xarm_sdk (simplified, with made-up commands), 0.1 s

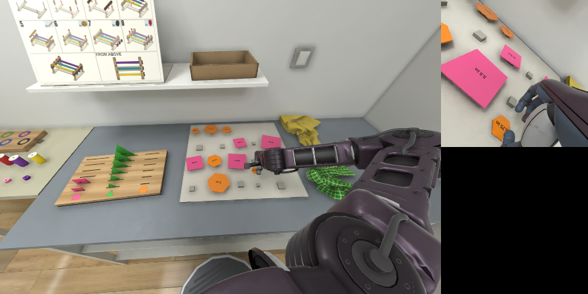R 372 -349 36, 0 0 -100, 86 -51 0, 18, tips 14 18 90, 14 60 91, 5 37 63, -8 34 56, -18 33 50. Base. Head -28 47. Camera 120 -41 556, 60 -32 -73, -47 -88 0
arm.set_servo_cartesian([372.3, -349.2, 35.9, -179.9, 0.2, 59.5])
arm.set_gripper_position(185)
arm.move_thumb(13.9, 18.2, 90.1)
arm.move_index(14.2, 60.0, 91.2)
arm.move_middle(5.1, 36.6, 62.5)
arm.move_ring(-8.3, 33.7, 55.7)
arm.move_little(-18.2, 32.9, 50.1)
base.move(0.0, 0.0, 0.0)
head.move(-28.0, 46.9)

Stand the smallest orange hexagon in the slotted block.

arm.set_servo_cartesian([372.8, -349.3, 31.6, -179.9, 0.3, 59.5])
arm.set_gripper_position(183)
arm.move_thumb(14.0, 18.1, 90.2)
arm.move_index(13.9, 59.4, 91.3)
arm.move_middle(5.1, 36.9, 62.9)
arm.move_ring(-8.3, 33.7, 54.9)
arm.move_little(-18.1, 32.9, 50.2)
head.move(-28.1, 46.9)
